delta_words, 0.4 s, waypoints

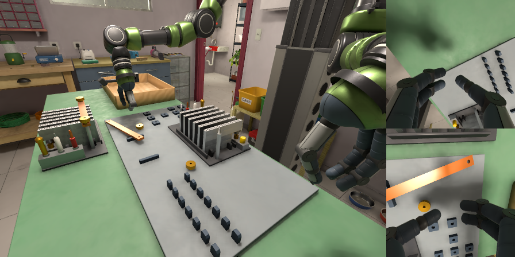R -242 264 650, -8 99 15, -54 -16 82, 29, tips 0 -23 129, 12 22 130, -12 23 131. L 204 182 201, 0 100 0, -100 0 2, 16, tips 0 17 146, 12 -17 147, -12 -16 147. Base. Camera 348, 1 47 88, 100 -2 0

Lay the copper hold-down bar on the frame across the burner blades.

R left 5 down 17 near 27 tipnear 3 cw 37 tipright 2t500501499i500500500m500499500 L left 1 close 1t500500500i500500500m500501500 B500500500
